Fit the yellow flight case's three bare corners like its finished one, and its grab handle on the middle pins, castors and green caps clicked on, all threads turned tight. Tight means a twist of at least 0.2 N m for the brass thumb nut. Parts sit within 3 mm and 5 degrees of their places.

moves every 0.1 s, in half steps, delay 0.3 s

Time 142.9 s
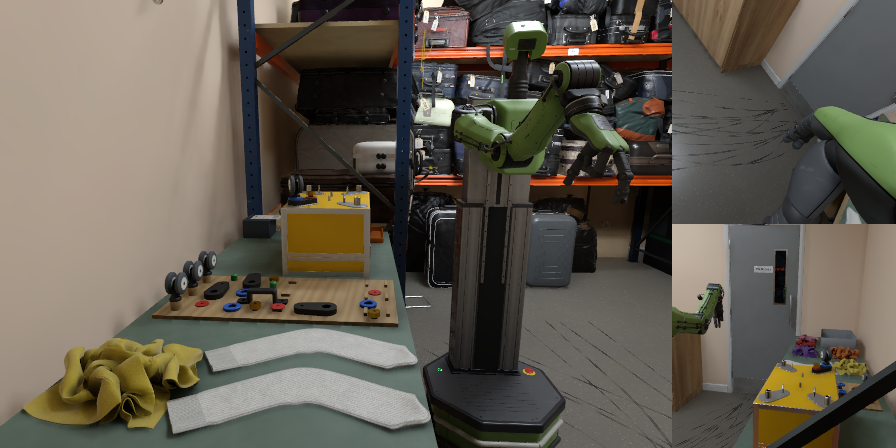C512 R623526441488598514527517405096t515488623i524606624m506607625r490540566e616511519

B553500500
B545500500
B534500500
B522500500
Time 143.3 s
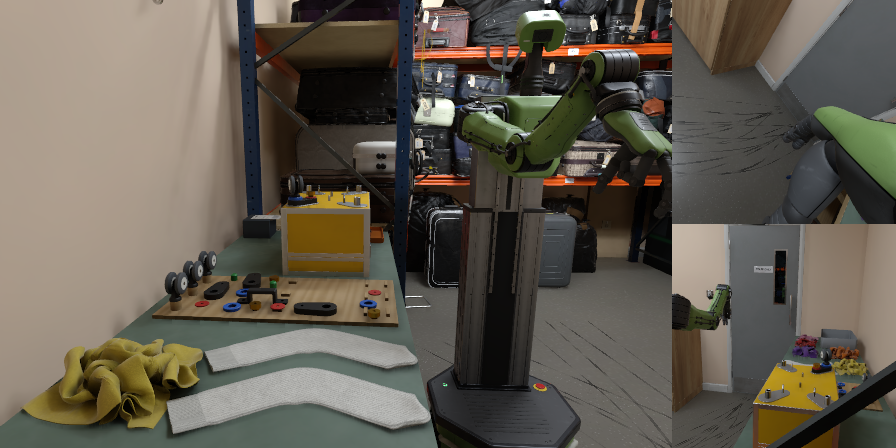C512 R621527417488598514527517405096t515488623i524606624m506607625r490540566e614511498

B510500500
B502500505
B499500514
B500500518
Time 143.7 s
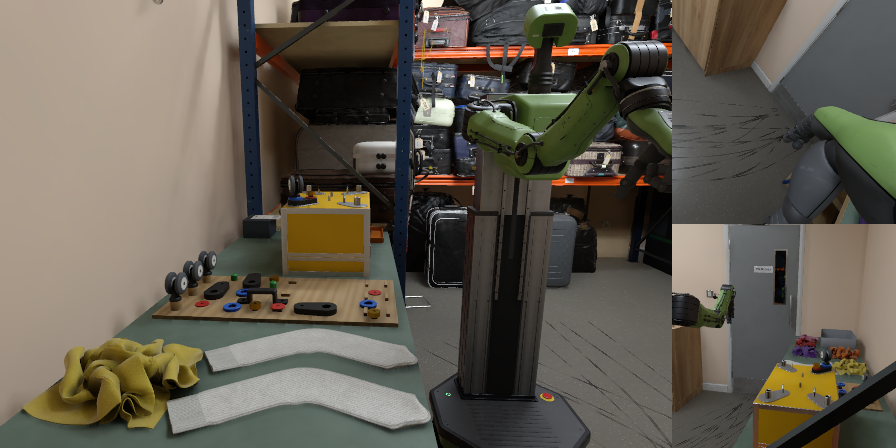C512 R620527403488598514527517405096t515488623i524606624m506607625r490540566e613511482

hold
hold
hold
hold
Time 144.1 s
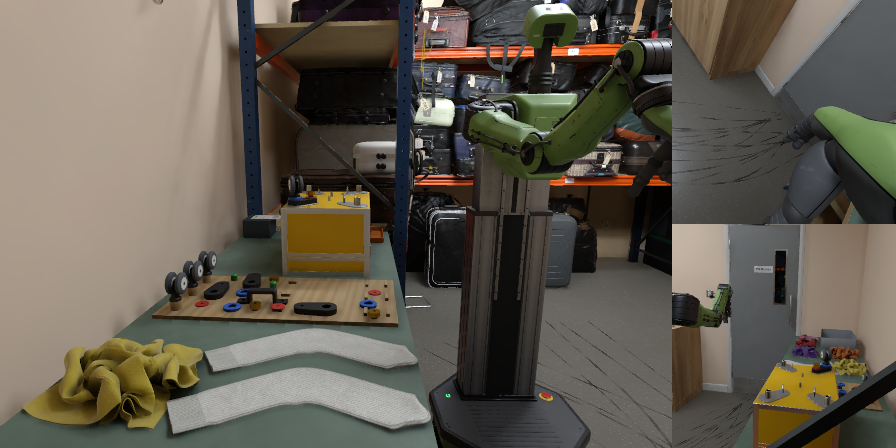C512 R627526404487598514531517406096t515488623i524606624m506607625r490540566e617511481

hold
hold
hold
hold
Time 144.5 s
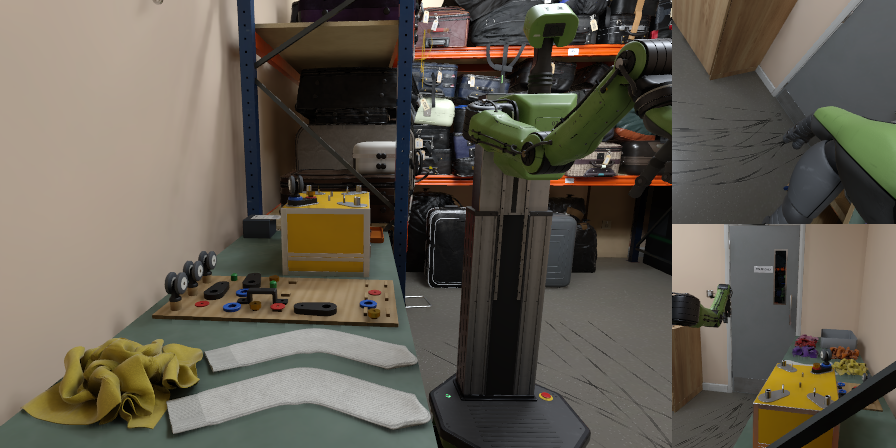C512 R626526404487598514531517406096t515488623i524606624m506607625r490540566e617511481

hold
hold
R490508499502504500500
R476518499502510498500
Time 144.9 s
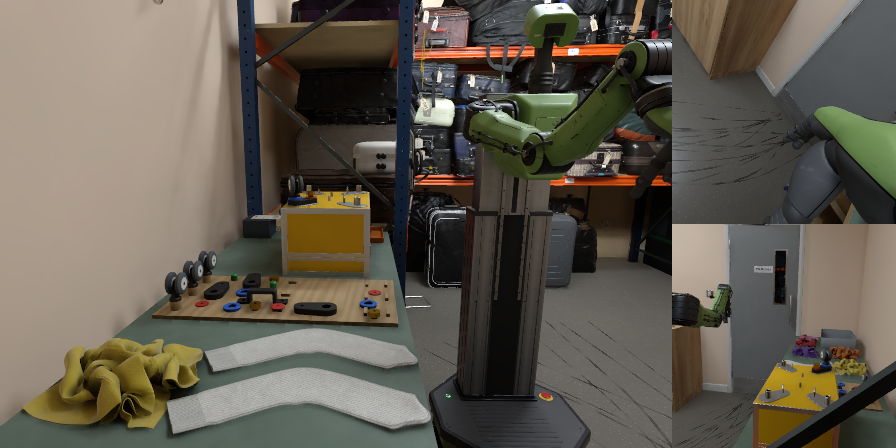C512 R626526403487598514530517406096t515488623i524606624m506607625r490540566e617511481

R451534501505520497500
R431548502507530495500
R419556504509534495500
R416558508509536495500
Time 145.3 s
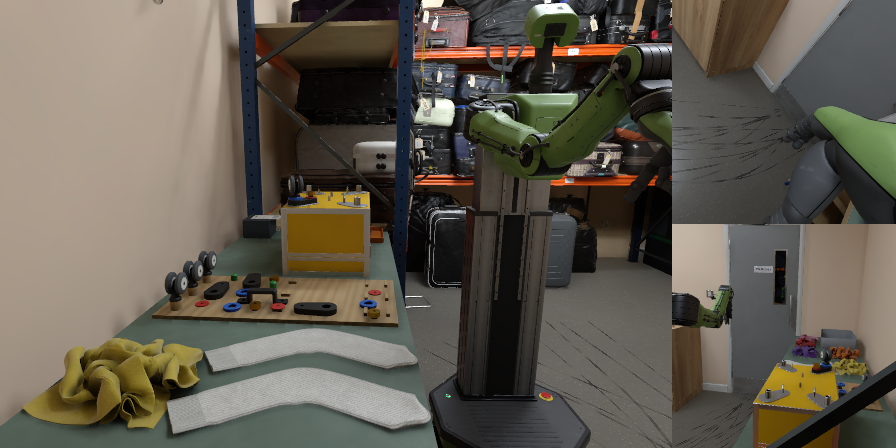C512 R623529403489598516526518405096t515488623i524606624m506607625r490540566e615512481

R413558512508536497500
R413556516507536497500
R411554517506538499500
R410554521506538499500
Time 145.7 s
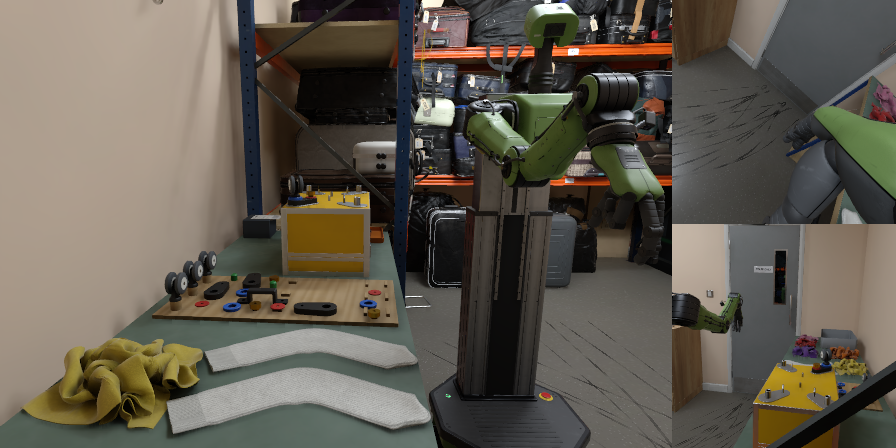C512 R604543405499597525498525403096t515488623i524606624m506607625r490540566e604520483

R409554525506538499500
R409552527506536501500
R409548531506536503500
R410546536504536503500
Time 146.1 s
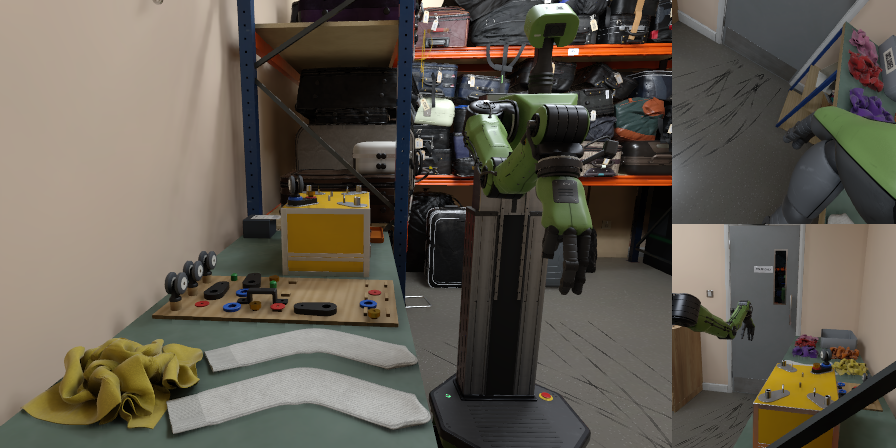C512 R587553409507596528474529408096t515488623i524606624m506607625r490540566e596525486

R409544539503536505500
R409544541503536505500
R411538544503536505500
R410536548503536507500
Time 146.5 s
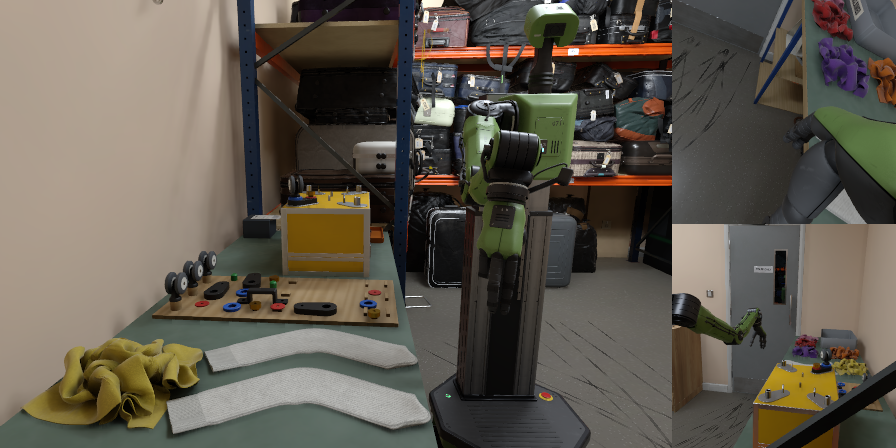C512 R568564416513595529449531420096t515488623i524606624m506607625r490540566e586531491

R410532550501536508500
R410530552501536508500
R411526554501534508500
R411522556501534510500
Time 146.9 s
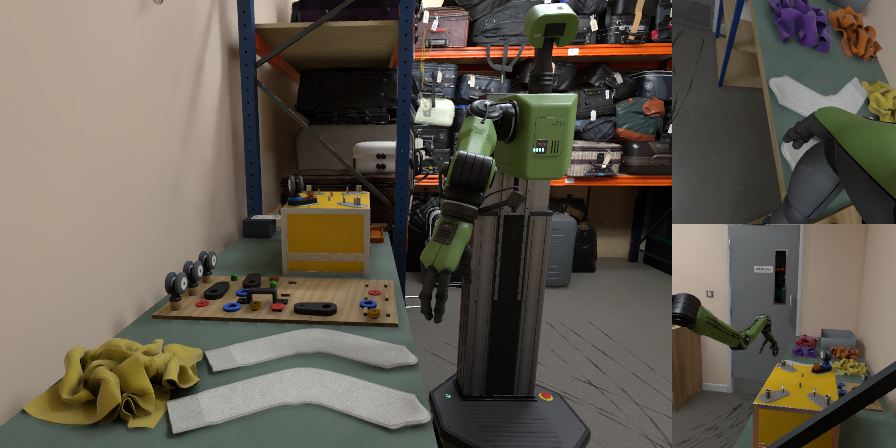C512 R548572426517595527428531438096t515488623i524606624m506607625r490540566e576535497

R413518558498534512500
R414514560498534512500
R414510562500532512500
R414506562498532514500
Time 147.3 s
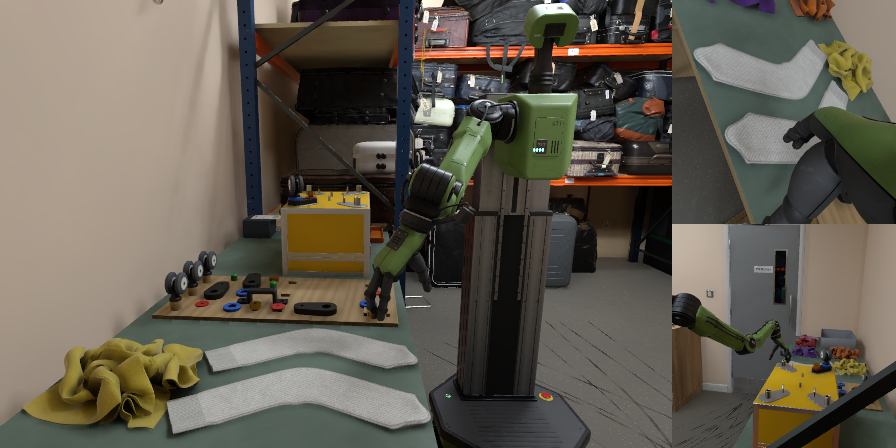C512 R526578439517596521411524462096t515488623i524606624m506607625r490540566e564538508

R416502565498532516500
R418498565498532516500
R420494565497530518500
R424492564495528518500
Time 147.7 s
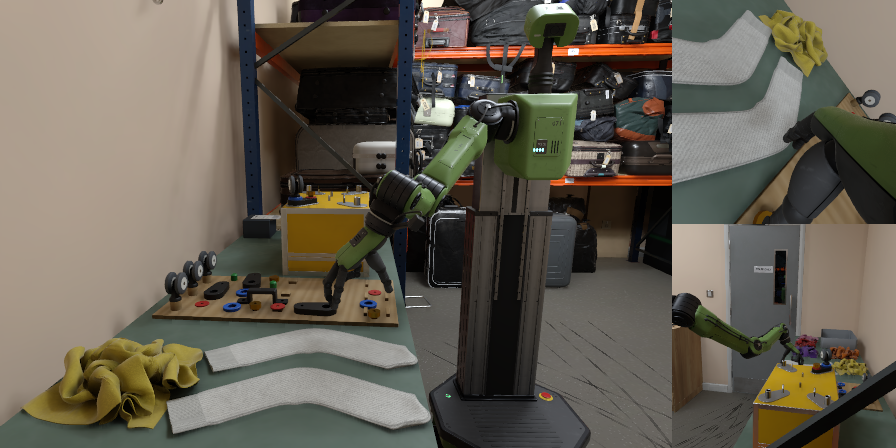C512 R510580450512598517403515482096t515488623i524606624m506607625r490540566e557538514

R440498550496522514500
R458506536497516510500
R479512521499508506500
R495512509
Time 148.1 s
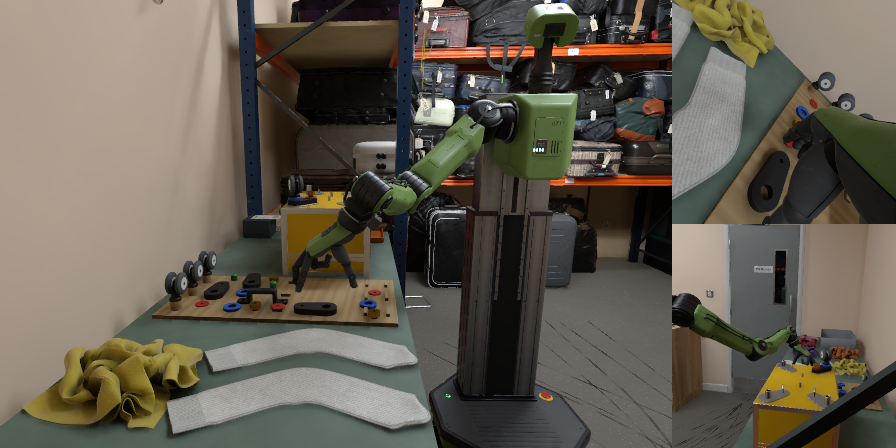C512 R492579463504599512400503504096t515488623i524606624m506607625r490540566e549538523

hold
R502502500
hold
hold
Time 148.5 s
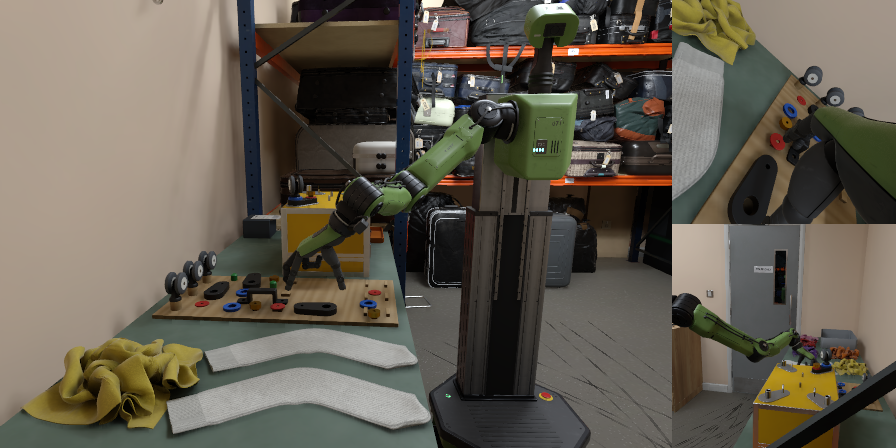C512 R488581467501599511400500509096t515488623i524606624m506607625r490540566e547538526

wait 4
R500508498498500500500
R498518498
R498530498496500499500
R498540498494500501500
R498538498494500501500
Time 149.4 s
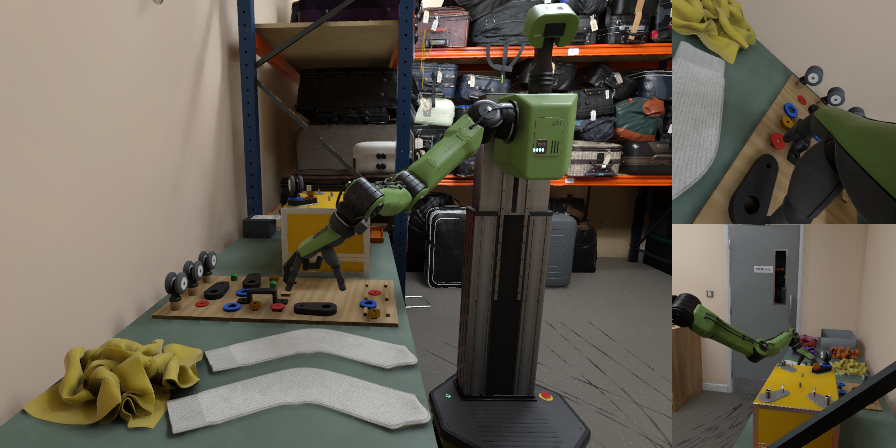C512 R488582467501599511400500509096t515488623i524606624m506607625r490540566e547538526

R500530500
R500520500498500500500
R500512500
hold
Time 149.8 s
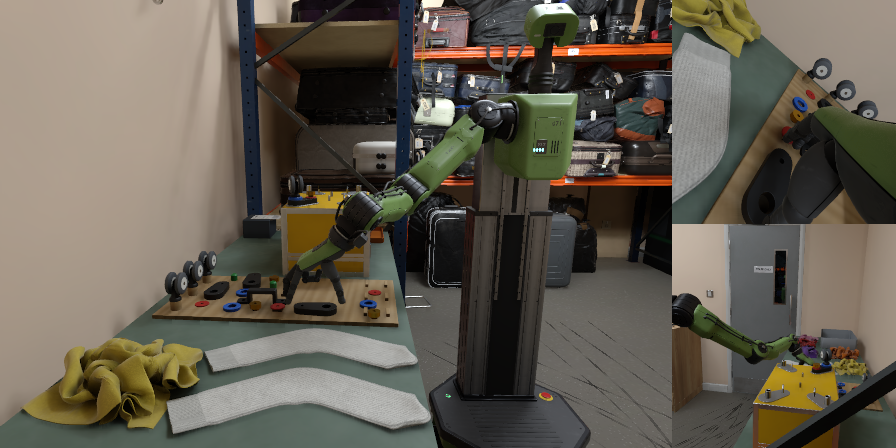C512 R488590466501600507400500509096t515488623i524606624m506607625r490540566e548540527

hold
hold
hold
hold
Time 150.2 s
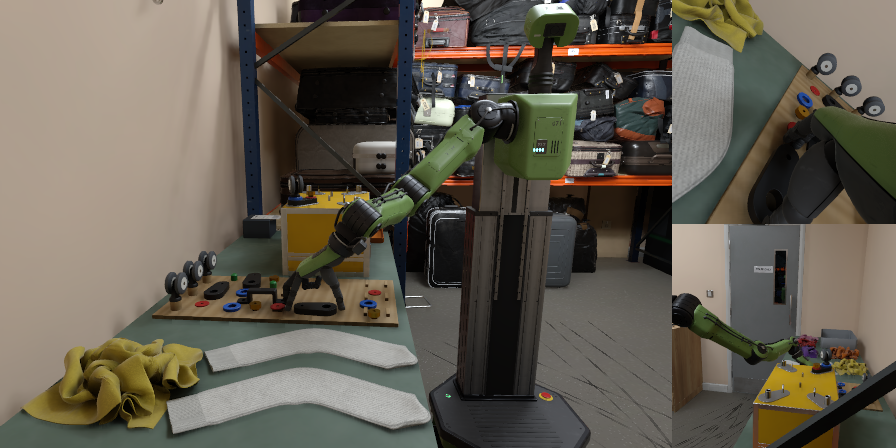C512 R488593466501600506400500509096t515488623i524606624m506607625r490540566e549540526

Rt500511501i500492501m500494500
hold
Rt500509501i500493500m500494500
Rt500506501i500496501m500497501
Rt500518502i499490502m500491501r500501498
Rt501530501i499485503m500486501r500500497
R502498500t501535500i498483503m500484500r500500497
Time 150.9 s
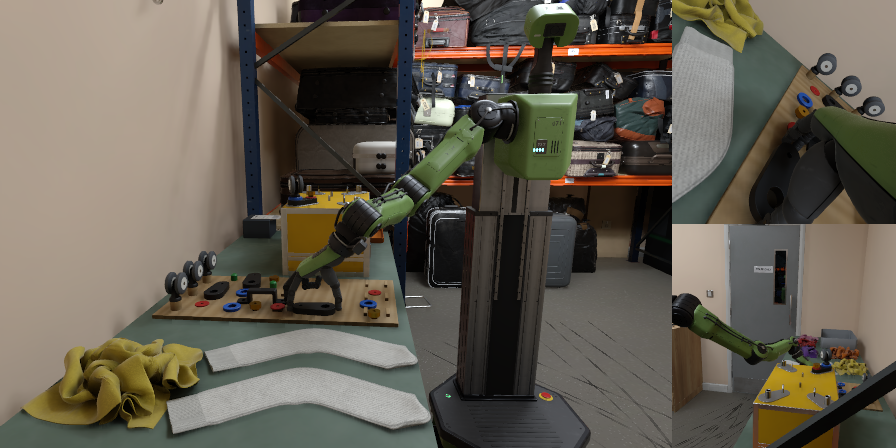C512 R488593466501600506400500509091t515495624i524601624m506602625r490540566e549540526

R502492500r500500497
R500480500t502533499i498482502m500484500r500500497
R500460498504500501500r500500497
R500448498504500499500
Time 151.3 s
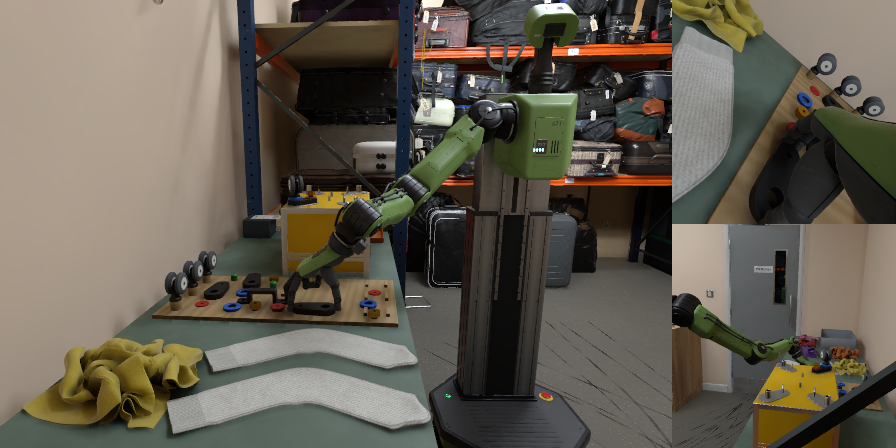C512 R488593466501600506400500509089t515497624i524600625m506601625r490540563e549540527

R500454500504500499500r500501497
R500470502
R500486500
R500496500500500500500r500501499
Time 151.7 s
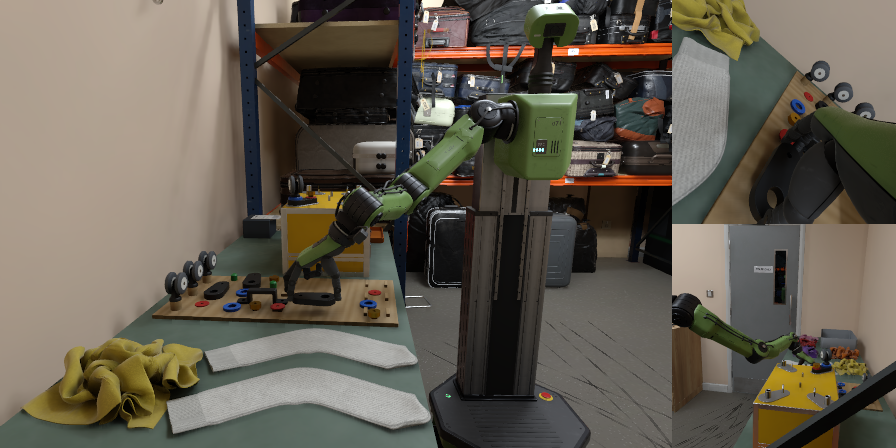C512 R488585466501600508400500510089t515497624i524600625m506601625r490540559e548538526

hold
hold
Rm501484500r500501499
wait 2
R512498490500496498500
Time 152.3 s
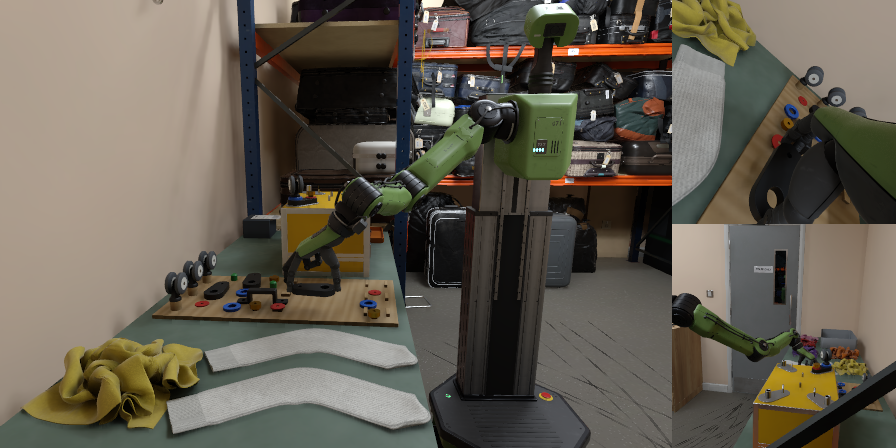C512 R488581466501600510400500510089t515497624i524600625m506601625r490543556e547537526

R525496477501490496500
R546492460501482492500
R565488445501474490500
R578484434502468488500
R582480433502466488500
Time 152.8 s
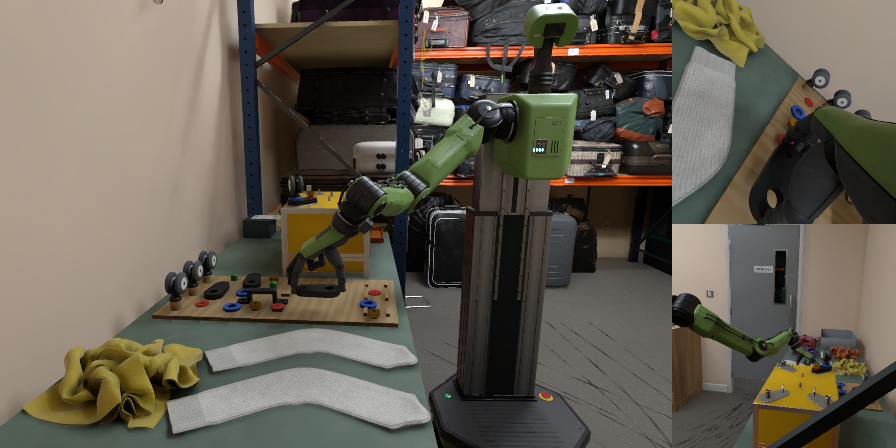C512 R491581463503599510400502505089t515497624i524600625m506601625r490543556e548538525

R582474433501464490500
R582470435499464492500
R584466437499464492500
R586462440499464492500
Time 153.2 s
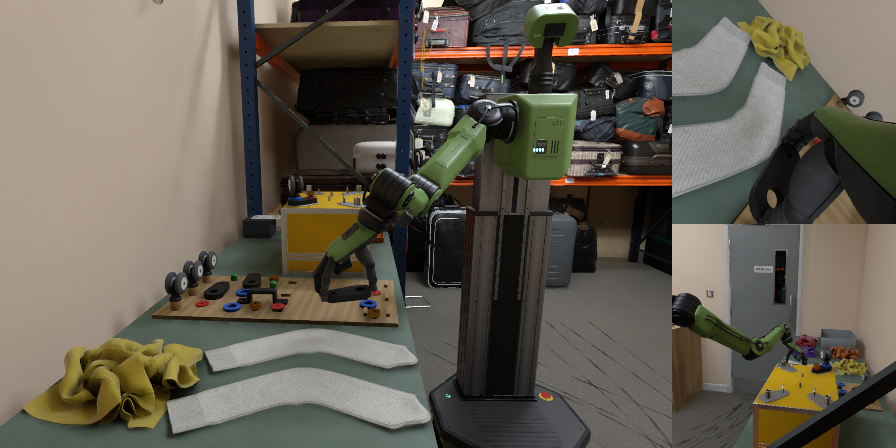C512 R511577448509599514403511477089t515497624i524600625m506601625r490543556e556539516

R585458444499464494500
R585454446499462496500i497481502m502484500
R584452449496462497500
R586448452496464497500
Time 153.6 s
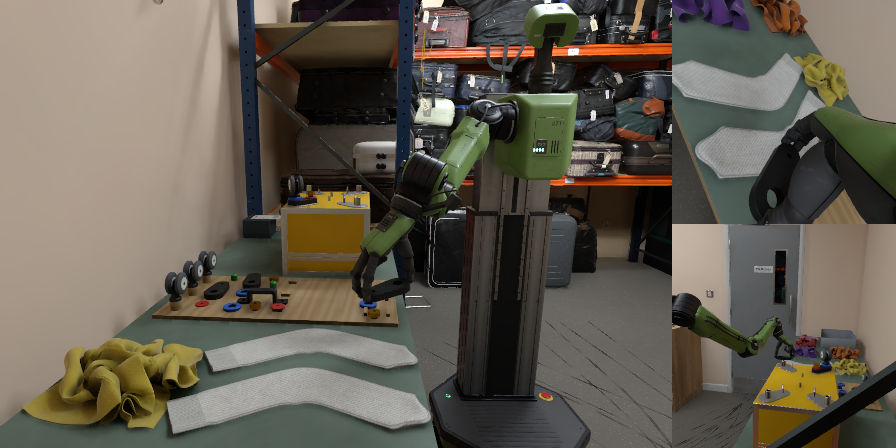C512 R527570436510598515412516455089t515497624i524600625m506601625r490543556e562539510

R585444456496464497500
R583442457496462499500
R582442463496462501500
R582438467494464501500
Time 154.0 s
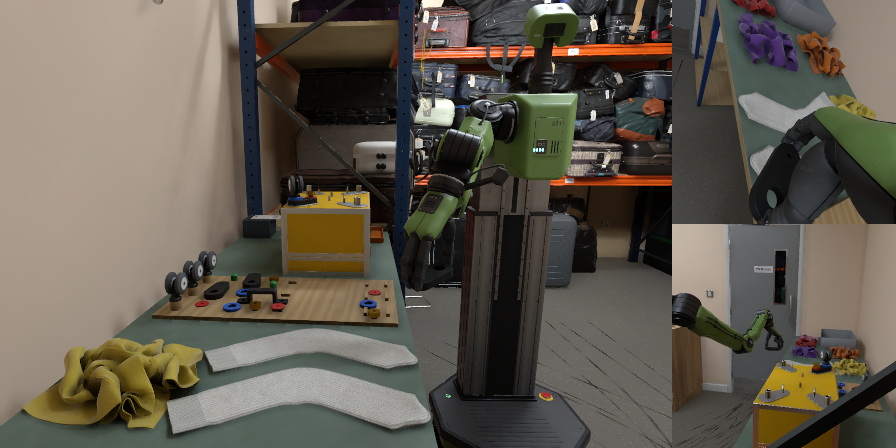C512 R545559426507599516429516432089t515497624i524600625m506601625r490543556e570538502

R581436471493464503500
R580434475493462505500
R580434477493462505500
R578432481491464505500
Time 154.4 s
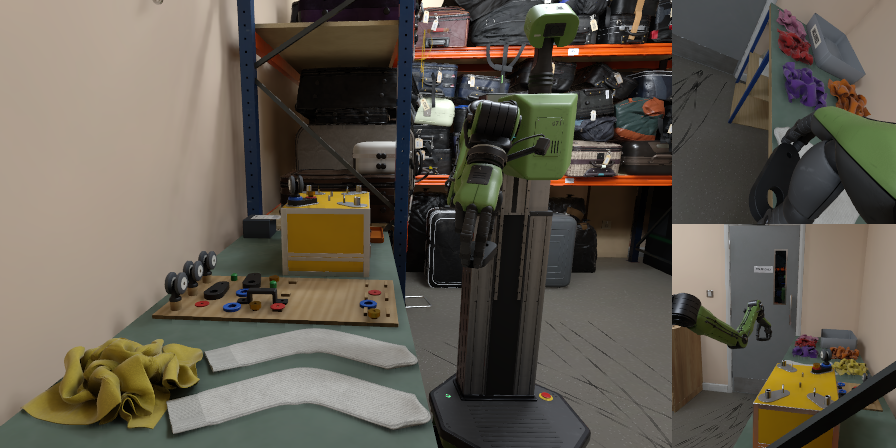C512 R562546418502599513451512414089t515497624i524600625m506601625r490543556e579534495

R575434487491466507500
R568438492493470507500
R550454493495478505500
R531474496495486503500
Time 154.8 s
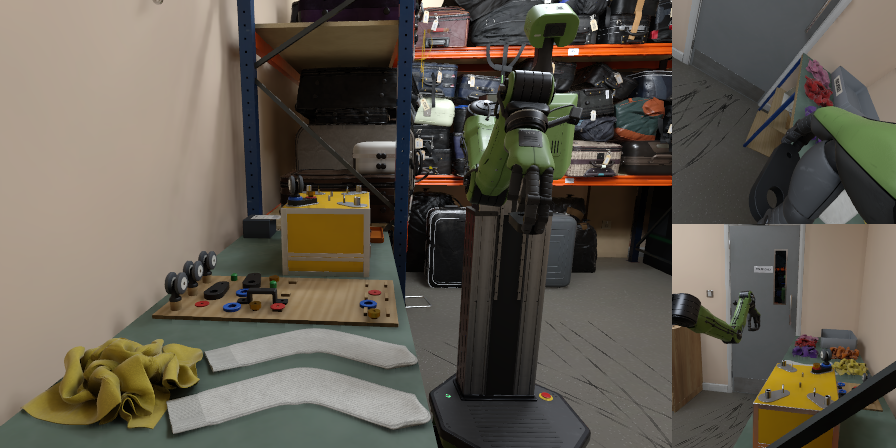C512 R578531413494600506476505403089t515497624i524600625m506601625r490543556e588529490

R514488498
hold
hold
hold
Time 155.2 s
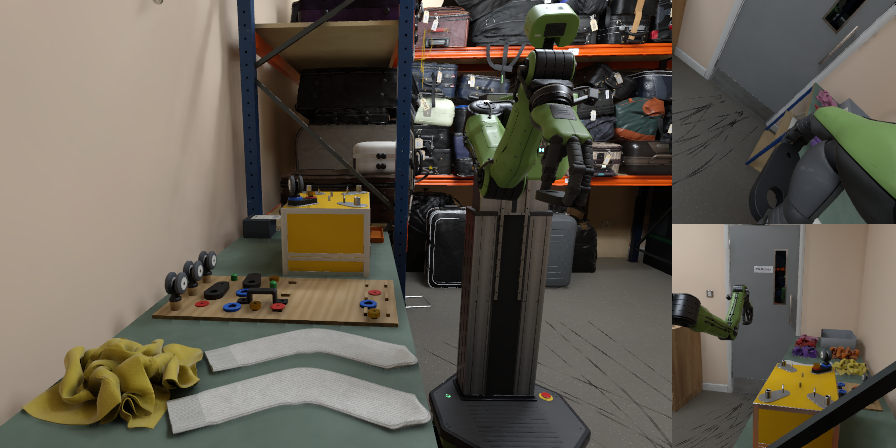C512 R587523412490599501491500400089t515497624i524600625m506601625r490543556e594526487

hold
B500500499
B500500489
B500500472
R496500501 B500500455
B500500445
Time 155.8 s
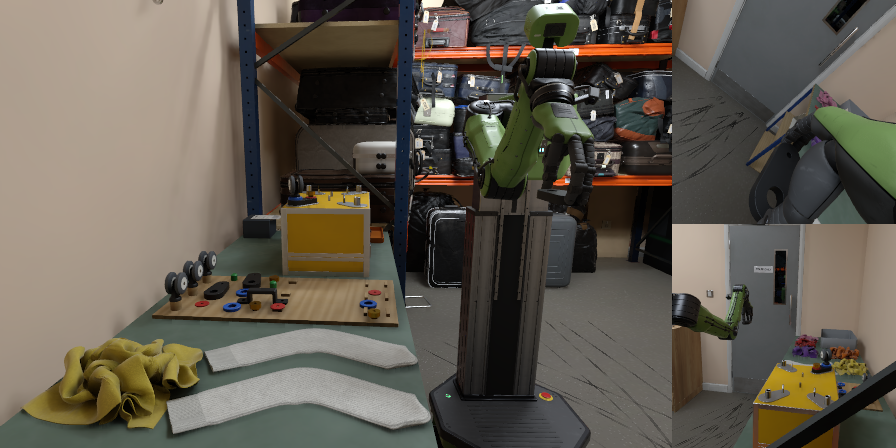C512 R588523412490599501491500400089t515497624i524600625m506601625r490543556e595526486

R497500504 B500500443
B500500448
B500500462
R502498498 B500500481
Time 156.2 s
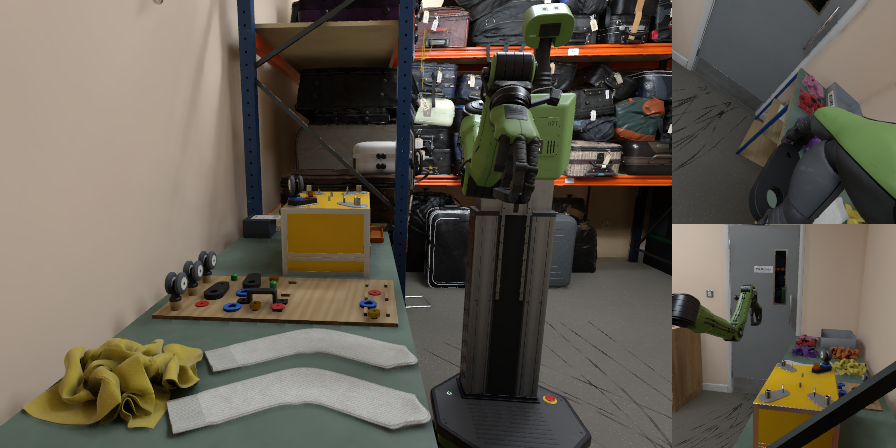C512 R568523421490599503479500402089t515497624i524600625m506601625r490543556e584526494

R503498496 B497500496
R505500497 B490500502
B480500502
B470500501
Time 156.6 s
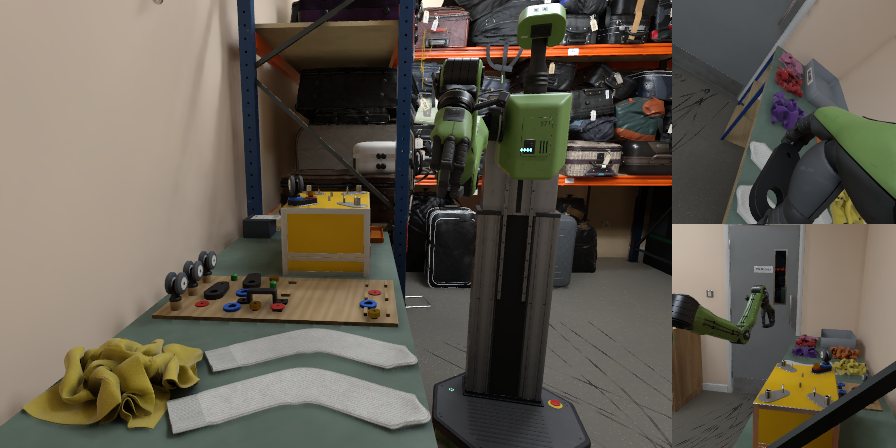C512 R549523432491600504468500405089t515497624i524600625m506601625r490543556e574526502

B461500500
B454500499
B447500499
B442500500
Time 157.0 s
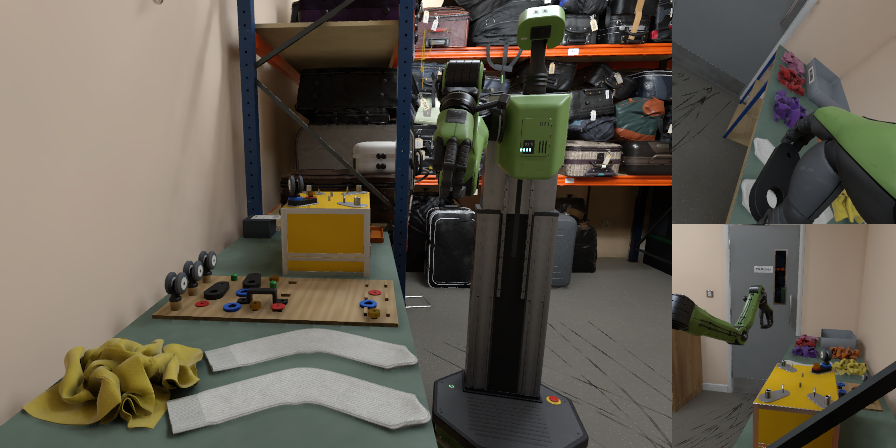C512 R553523438491600504468501405089t515497624i524600625m506601625r490543556e577526510

B437500500
B434500500
B432500500
R500498500 B431500500
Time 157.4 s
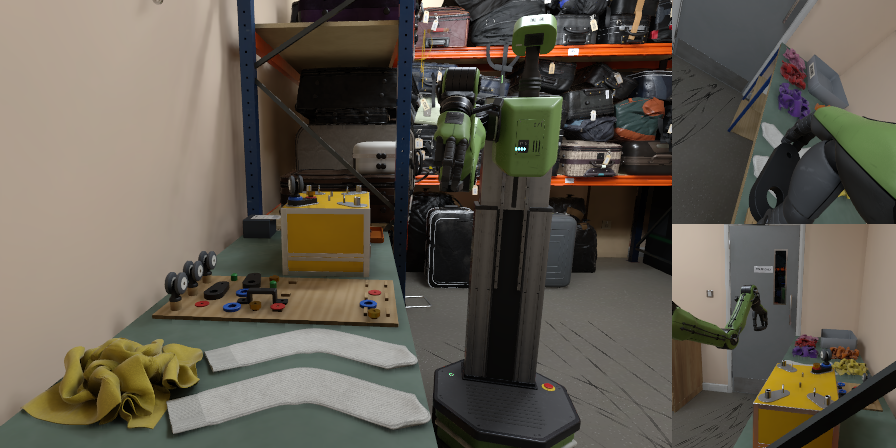C512 R559523464491600504468501405089t515497624i524600625m506601625r490543556e585526538

B432500500
B435500500
B438500500
B443500500
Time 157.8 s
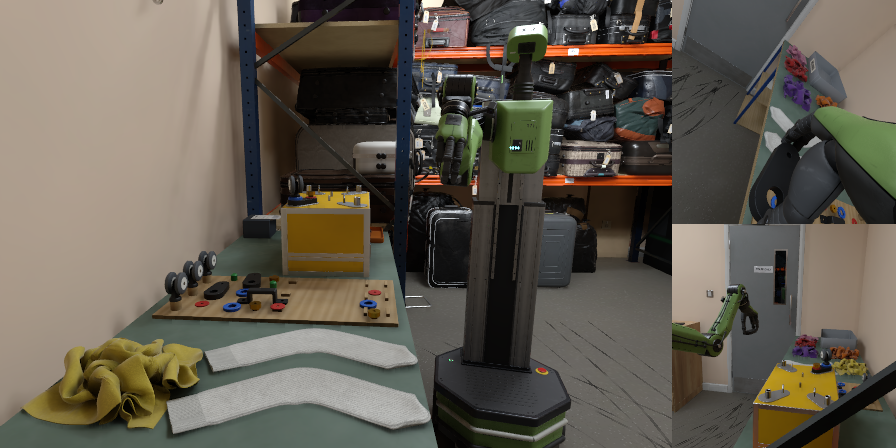C512 R566523489491600504468500405089t515497624i524600625m506601625r490543556e590526560

Ri496480502 B449500500
B456500500
B463500500
B473500500
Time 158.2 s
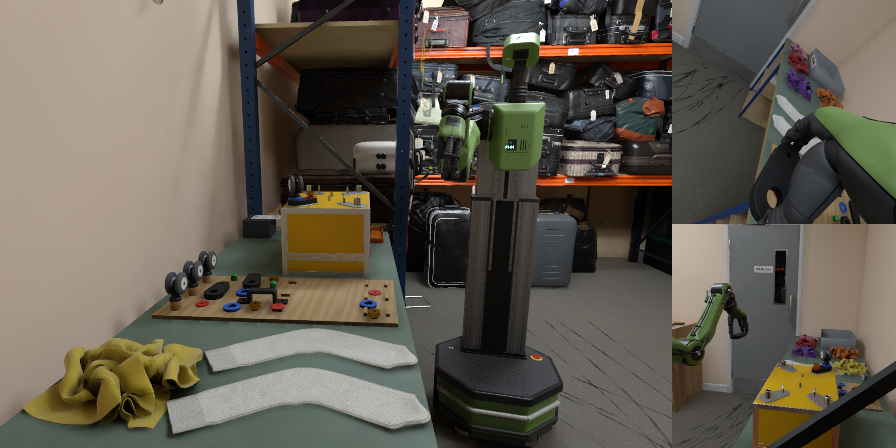C512 R573522516491600503468500405089t515497624i524600625m506601625r490543556e598526586

B482500500
B491500500
B498500495
B501500484
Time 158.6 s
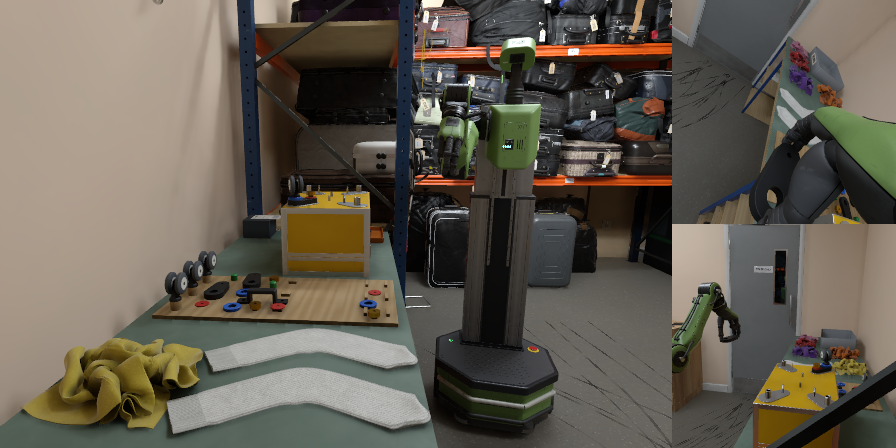C512 R578522532491600503468500405089t515497624i524600625m506601625r490543556e602526602

B501500470
R497498504 B500500456
B500500445
R499498504 B500500436
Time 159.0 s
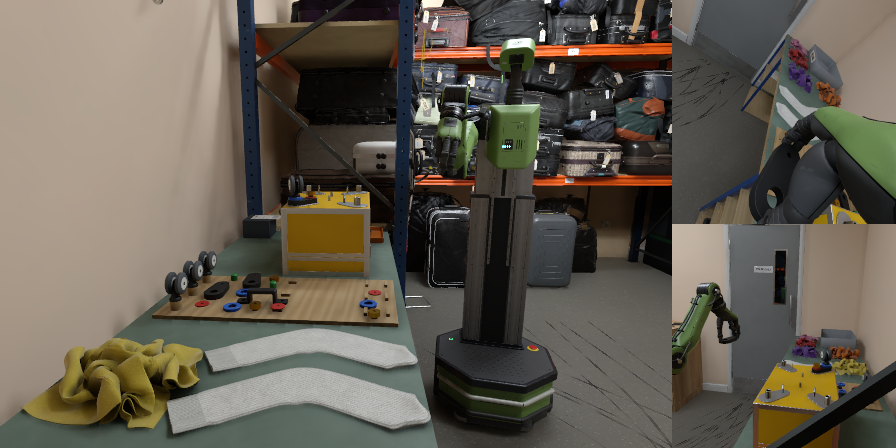C512 R574523536491599504465501406089t515497624i524600625m506601625r490543556e599526608

B500500430
R500500500 B500500427
B500500427
B500500431
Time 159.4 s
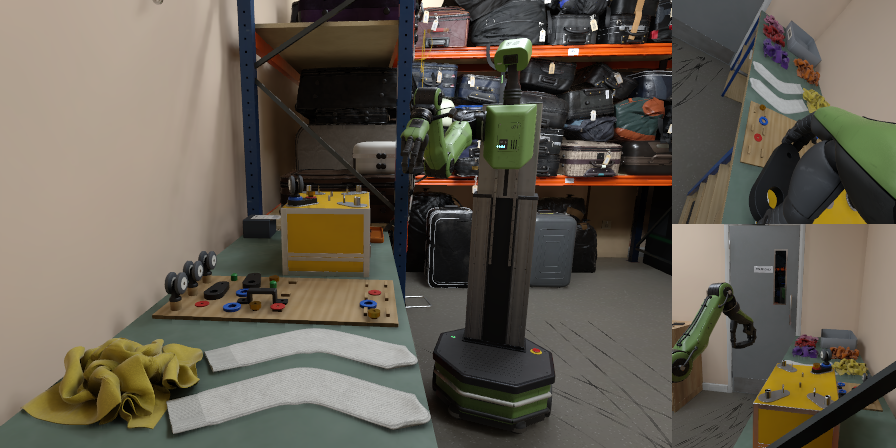C512 R553523554491599505452500412089t515497624i524600625m506601625r490543556e590526619

B500500437
B500500446
B500500456
R500500498 B500500470
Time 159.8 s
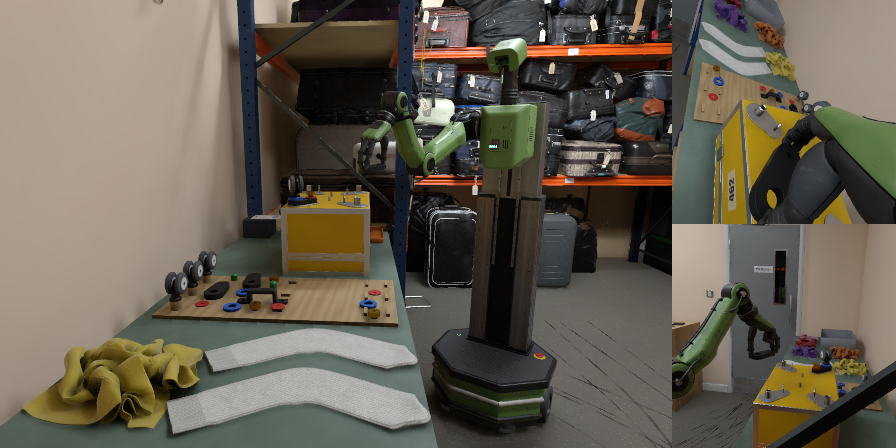C512 R528523584493599507434500425089t515497624i524600625m506601625r490543556e578526640

B500500484
R503500496
hold
hold
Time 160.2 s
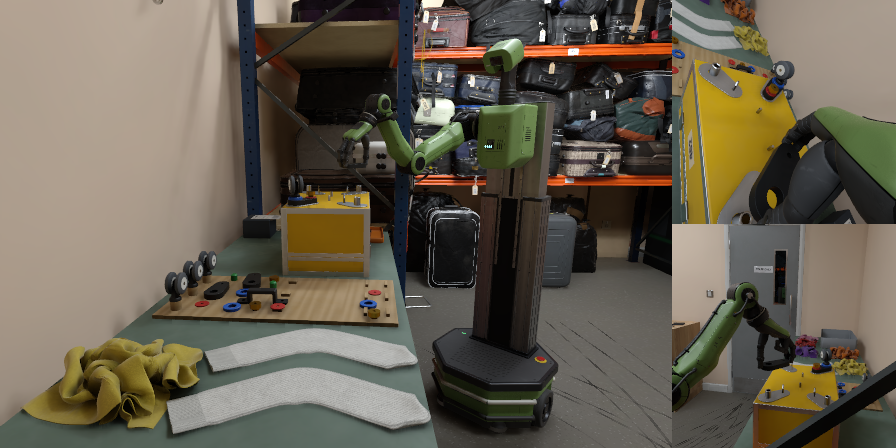C512 R516523607494600508424500435089t515497624i523600625m506601625r490543556e573526655

hold
hold
R500506500
R502514502
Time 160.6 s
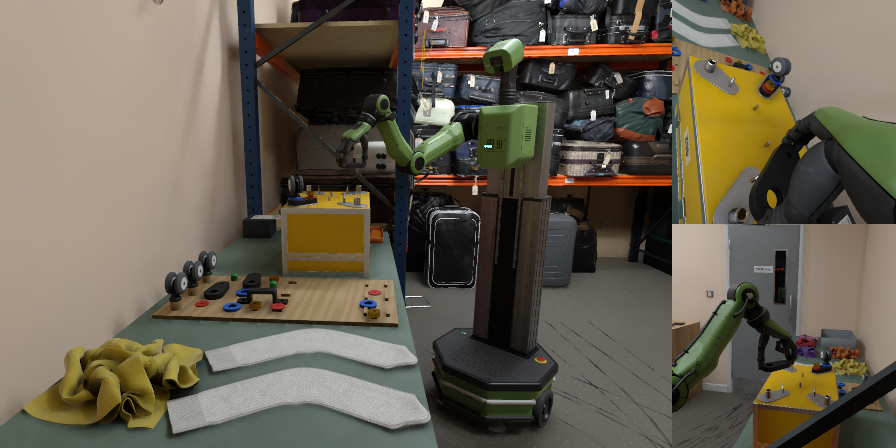C512 R516523606494600508424500435089t515497624i523600625m506601625r490543556e573526655

R501516504
R499514504
R500510502
Rt501532499i498480502
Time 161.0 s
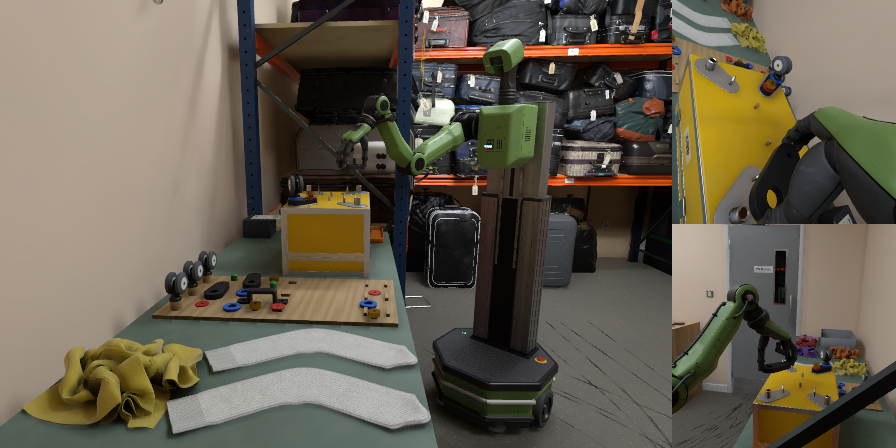C512 R516524607494599508424500435089t515497624i523600625m506601625r490543556e574527655

hold
hold
hold
R500504500
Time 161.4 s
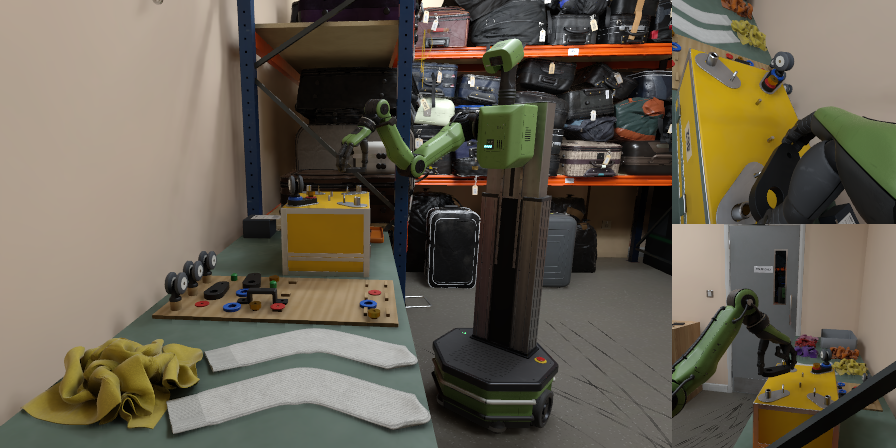C512 R516527607494599508424501436089t515497624i524600625m506601625r490543556e574529656

R502510500
R502520500
R502526500500498502500
R504532501
R504532501
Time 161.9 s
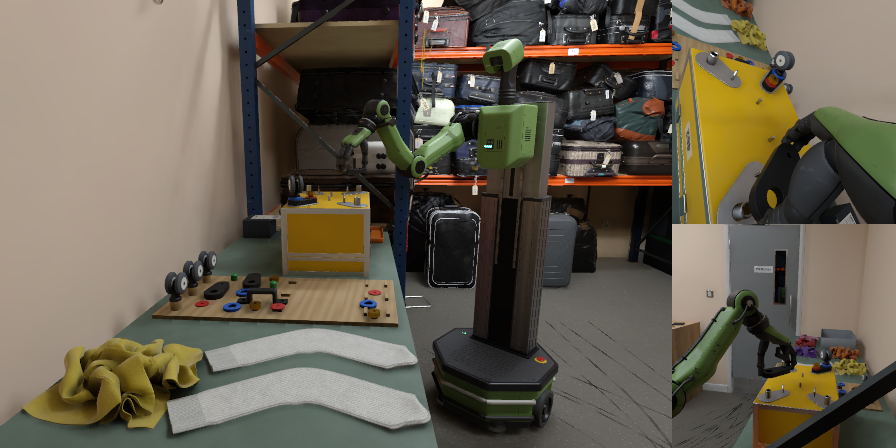C512 R516528607494599508424500436089t515497624i524600625m506601625r490543556e574529656

R502530500
R502524500
R500520500
R500516500
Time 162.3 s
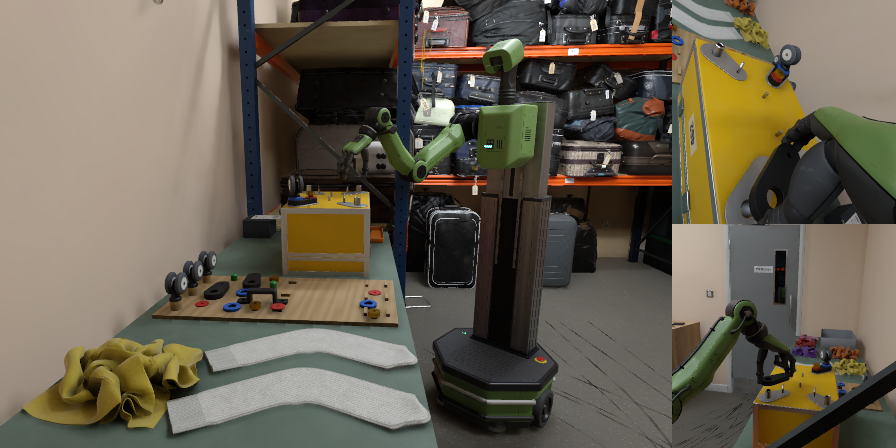C512 R517534607493599508424500435089t515497624i524600625m506601625r490543556e576534658

R500512502
R500508500
R500502500
hold
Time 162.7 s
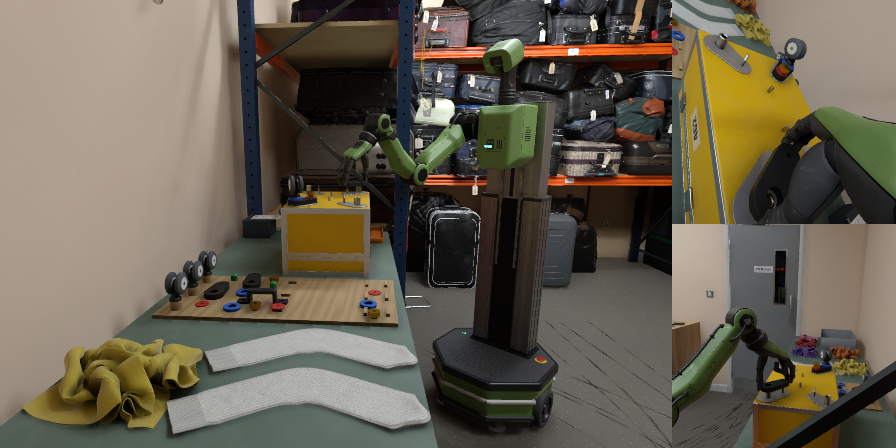C512 R517539607493599508424500435089t515497624i524600625m506601625r490543556e578537659

hold
hold
Ri497479502
hold
hold
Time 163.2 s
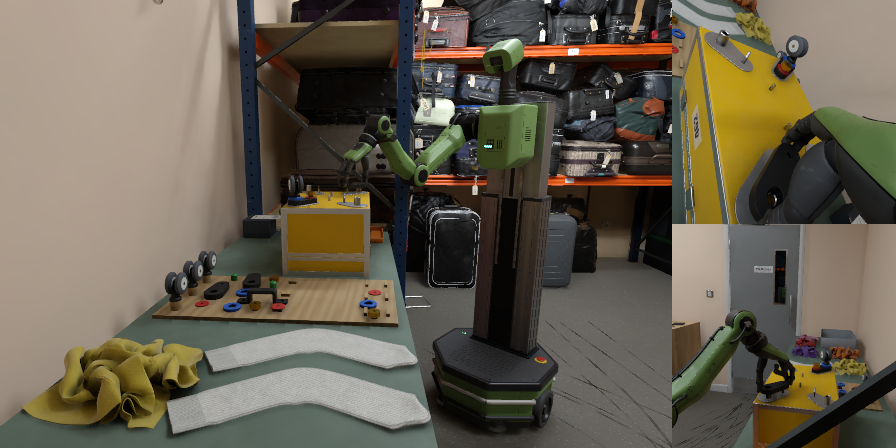C512 R517540607493599508424500435089t515497624i524600625m506601625r490543556e578538659

R500504500
R500508500
R500516500500500500500
R500518500
R502516500
R502512500
hold
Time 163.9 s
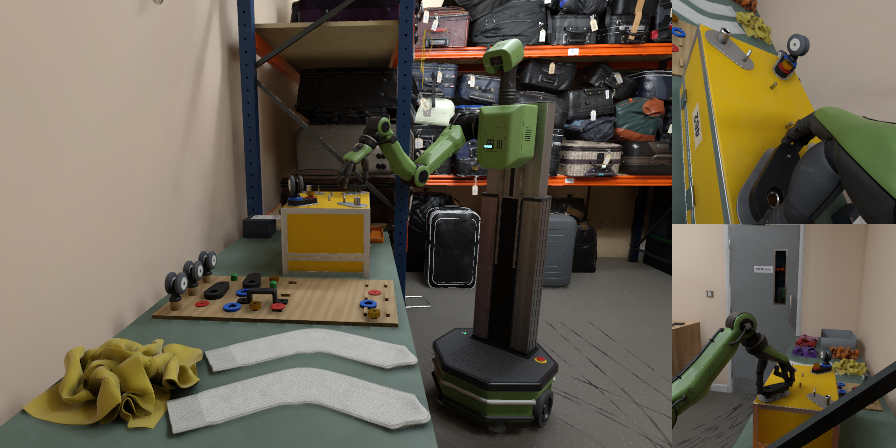C512 R517542607492599508424500435089t515497624i524600625m506601625r490543556e579539660

hold
hold
hold
hold
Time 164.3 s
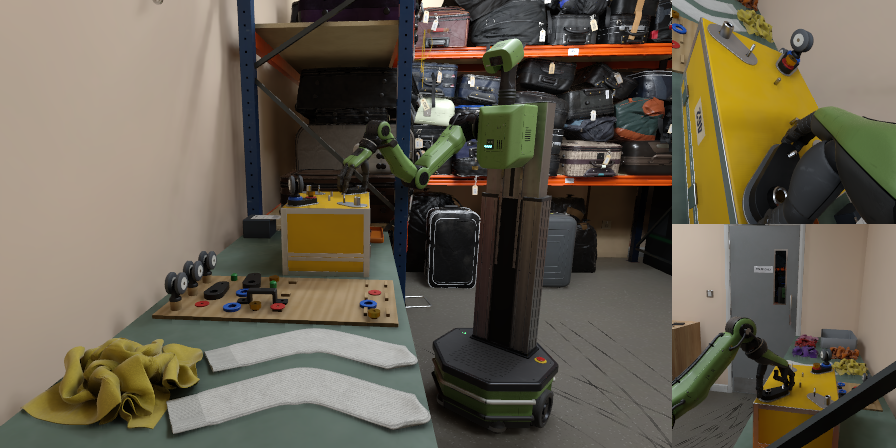C512 R517544608493599508424500435089t515497624i524600625m506601625r490543556e579540660

Rt501516501i498490502m501492500
Rt501500500i500499500m500499500
Rt500498500i500501500m500501500
Rt500497500i500502500m500502500
Rt500497500i500503500m500504500
Rt500494499i500504499r500499502
Rt500495499r500499505
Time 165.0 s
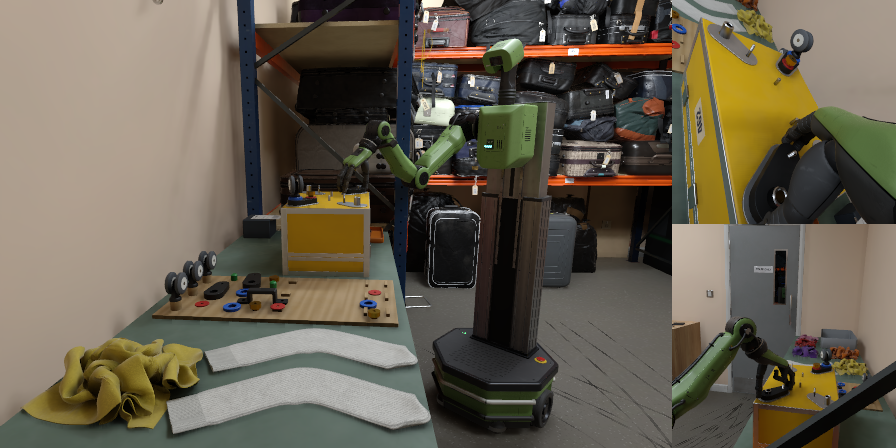C512 R517544607493599508424500435093t515494624i524602625m506603625r490543556e579540660

Ri499501500r500499505
Rr500499506
Rr500499505
Rt500501500r500499504
